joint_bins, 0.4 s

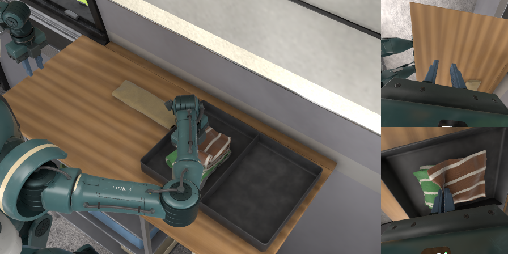R joints 82 62 -88 101 80 -81 -51, 484 -326 72, 13 -1 -99, 99 -1 13, 4. L joints 104 56 -98 121 98 -88 -30, 384 212 156, 1 0 -100, 100 -8 1, 30. Torso joints 379. Base. Camera -246 -869 1290, 50 38 -78, 60 -80 0

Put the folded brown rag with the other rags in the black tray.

123 125 125 123 138 120 125 0 126 128 127 128 126 130 128 69 132 128 128 128
